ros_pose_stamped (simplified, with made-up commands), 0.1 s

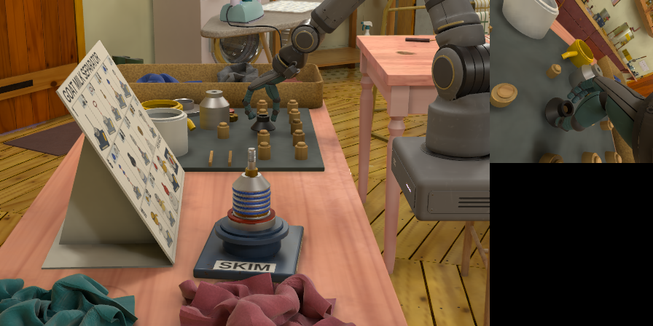R 444 -265 874, -2 -3 -100, 91 -42 0, 42, tips 13 12 104, 18 66 105, 3 67 105. Base. Camera 466 1541 1343, 1 -95 -31, -100 -1 0
pose: {position: {x: 0.4439, y: -0.2648, z: 0.8735}, orientation: {x: 0.844, y: 0.537, z: -0.016, w: 0.009}}
gripper: {position: 0.0417}
thumb: {thumb_x: 0.0128, thumb_y: 0.0122, thumb_z: 0.1042}
index: {index_x: 0.0177, index_y: 0.0664, index_z: 0.1050}
middle: {middle_x: 0.0035, middle_y: 0.0666, middle_z: 0.1049}
base: {forward: 0.0000, left: 0.0000, turn_left: 0.000}

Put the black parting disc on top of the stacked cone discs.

pose: {position: {x: 0.4439, y: -0.2647, z: 0.8733}, orientation: {x: 0.844, y: 0.536, z: -0.016, w: 0.009}}
gripper: {position: 0.0325}
thumb: {thumb_x: 0.0128, thumb_y: 0.0182, thumb_z: 0.1042}
index: {index_x: 0.0177, index_y: 0.0614, index_z: 0.1050}
middle: {middle_x: 0.0035, middle_y: 0.0626, middle_z: 0.1049}
base: {forward: -0.0001, left: 0.0000, turn_left: 0.000}
